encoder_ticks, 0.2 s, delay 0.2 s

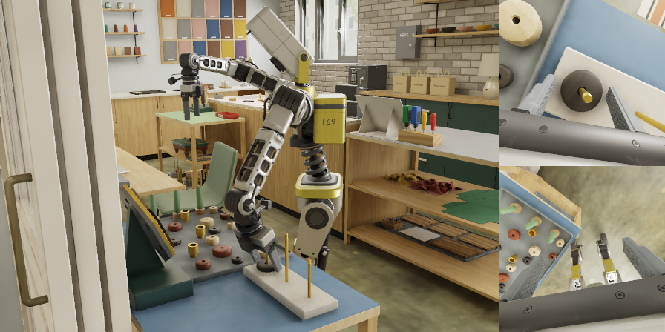R joints 113 13 -93 75 -68 98 -117, 465 -23 1183, 0 0 -100, 0 -100 0, 110. L joints 22 105 -88 79 137 -60 1, 76 591 865, -25 -34 -91, -79 61 0, 73. Torso joints 472. Base. Camera -126 1788 1417, 19 -95 -23, -98 -19 -3
3339,2194,994,2902,1269,3166,720,110,2301,3246,1042,2943,3604,1363,2058,73,472,0,0,2048

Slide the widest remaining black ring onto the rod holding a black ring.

3339,2194,994,2902,1269,3166,720,110,2302,3247,1050,2936,3601,1352,2059,73,472,0,0,2048
